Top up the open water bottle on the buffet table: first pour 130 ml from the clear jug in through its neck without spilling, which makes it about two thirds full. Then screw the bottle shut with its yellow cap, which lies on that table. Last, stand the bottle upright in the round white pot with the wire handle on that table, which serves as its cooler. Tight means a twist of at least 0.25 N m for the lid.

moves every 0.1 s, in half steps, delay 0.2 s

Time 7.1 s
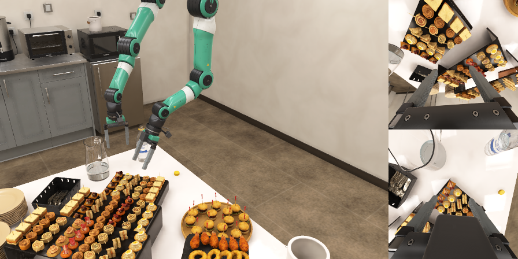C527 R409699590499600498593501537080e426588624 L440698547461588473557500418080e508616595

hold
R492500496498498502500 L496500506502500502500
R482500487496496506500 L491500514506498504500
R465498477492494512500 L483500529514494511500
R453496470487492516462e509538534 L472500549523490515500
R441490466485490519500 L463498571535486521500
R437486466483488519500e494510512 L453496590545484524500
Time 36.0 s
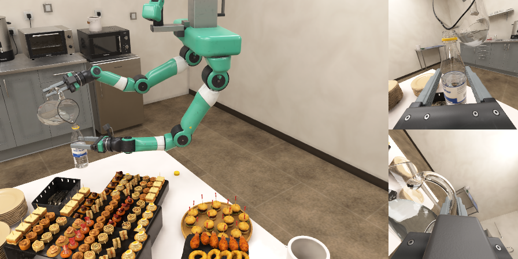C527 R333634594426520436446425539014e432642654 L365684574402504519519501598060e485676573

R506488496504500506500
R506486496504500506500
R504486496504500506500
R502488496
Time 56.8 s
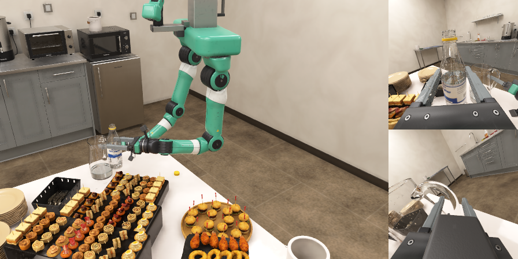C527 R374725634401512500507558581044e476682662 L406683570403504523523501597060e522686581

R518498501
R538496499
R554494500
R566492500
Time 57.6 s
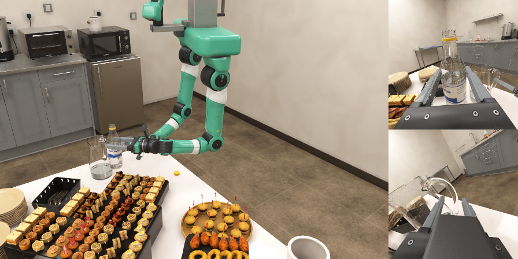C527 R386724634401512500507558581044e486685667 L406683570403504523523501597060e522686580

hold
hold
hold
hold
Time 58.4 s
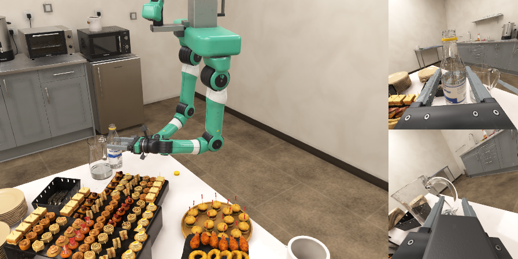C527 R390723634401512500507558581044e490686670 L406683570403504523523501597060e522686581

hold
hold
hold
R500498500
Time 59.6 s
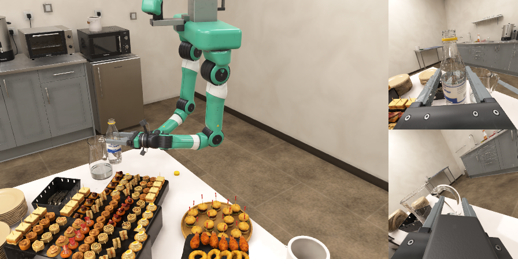C527 R390717634401512500507558581044e490680670 L406676570403504523523501597060e522680580

R500442500e500444500 L500440500e500444500
R500444500e500444500 L500442500e500444500
R500444500e500444500 L500442500e500444500
R498446500e498444498 L500444500e500444500
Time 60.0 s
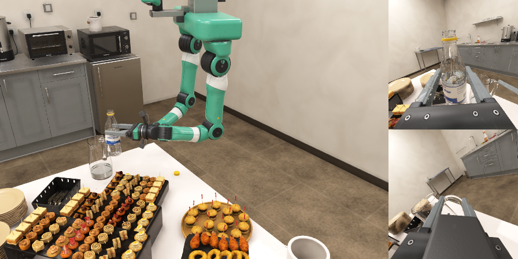C527 R390706634401512500507558581044e491670671 L406666570403504523523501597060e521671580

R498446500e498444498 L500446500e500444500
R498446500e498444498 L500446500e500444500
R500444500e500444500 L500442500e500444500
R500442500e500444500 L500440500e500444500
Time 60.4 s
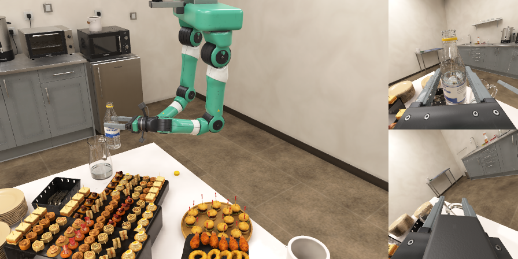C527 R390696634401512500507558581044e491661671 L406656570403504523523501597060e522662580

R500444498e500444500 L500442500e498444500
R500446498e500444500 L498444500e498444500
R500446500e498444498 L498446500e500444500
R500450500e496444498 L500448500e500444500
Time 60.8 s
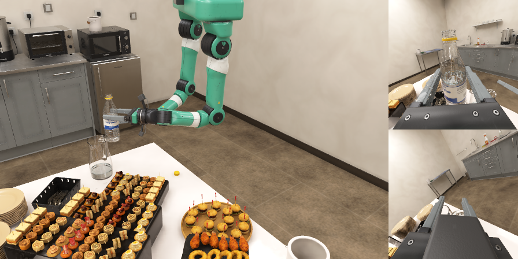C527 R390687634401512500507558581044e491652671 L406647570403504523523501597060e522653580

R500460500e494446494 L500458500e502448500
R500474500e494462496 L500472500e502464500
hold
hold
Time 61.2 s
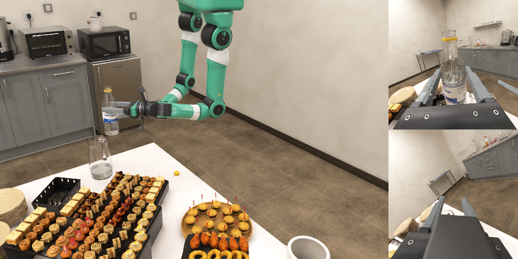C527 R390679634401512500507558581044e490643671 L406639570403504523523501597060e522644580

L500498500
hold
hold
B500500501
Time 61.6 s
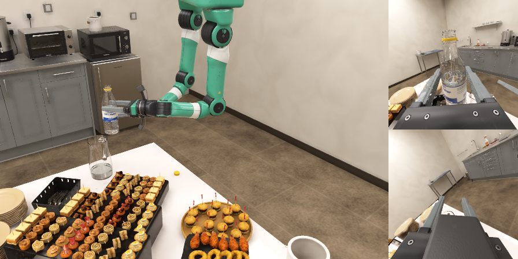C527 R390678634401512500507558581044e490641670 L406638570403504523523501597060e522641580

B501500508
B503500520
B505501536
B507501550
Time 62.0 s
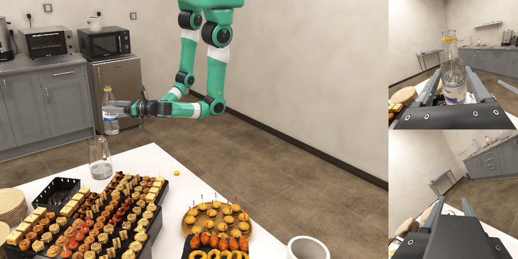C527 R390678633401512499506558581044e490641670 L407638569402504521521501598060e522641581

B508501561
B509501569
B510502575
B510502577
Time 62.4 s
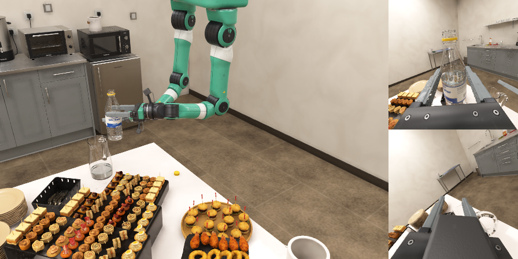C527 R388678614402512484494558581044e482641666 L414638553400504507507501600060e526641582

B510502575
R500500500 L500498500 B509502570
B508502563
B507501552
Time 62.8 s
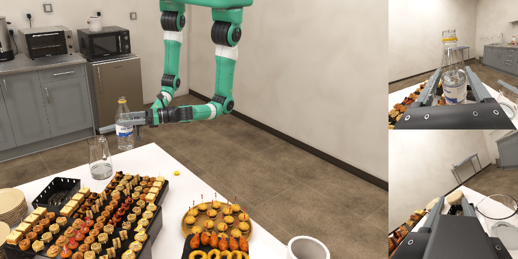C527 R391678586408512463477558578044e471641657 L429638532401504485485501599060e532641584

B505501539
B503500524
B501500510
hold
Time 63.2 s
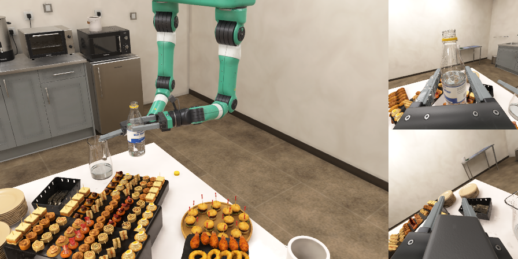C527 R395678569413512452467558574044e464641649 L440638521404504472472501596060e536641587

hold
hold
hold
R504506502508500502500
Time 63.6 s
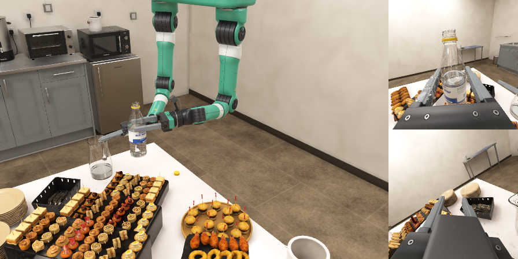C527 R396678567414512450465558574044e464641649 L442638520405504470470501596060e536641587

R508512506520498505514
R518526513540494507500
R525538519558490512500
R535550523574484515500
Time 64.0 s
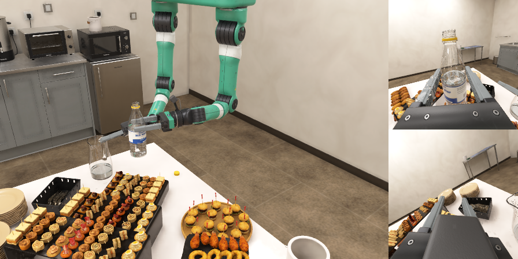C527 R396679568414514450464553577047e464641649 L442638520405504470470501596060e536641587

R541558528581480517500
R547560528585474517500
R549560530587470517500
R553558528587464517500
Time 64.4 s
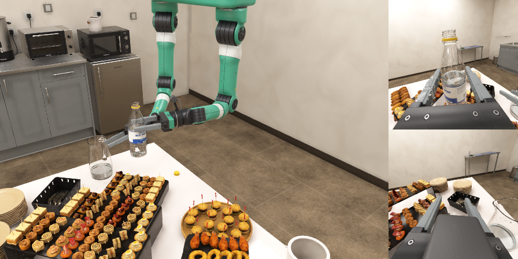C527 R402687572417526451454516587058e465641653 L442638520405504470470501596060e536641587

R555558530587460517500
R559558528586454515500
R561558530584450515500
R565554528580444515500
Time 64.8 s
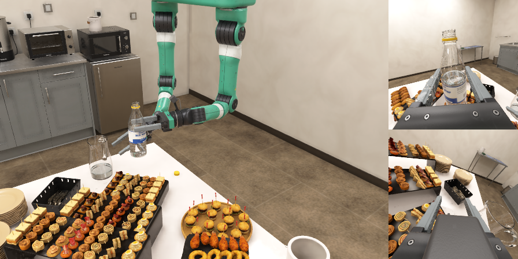C527 R411697577423542452438470573058e466641658 L442638520405504470470501596060e536641587

R567552530578440515500
R571550531576436515500
R573548531572432515500
R575546531570426515500
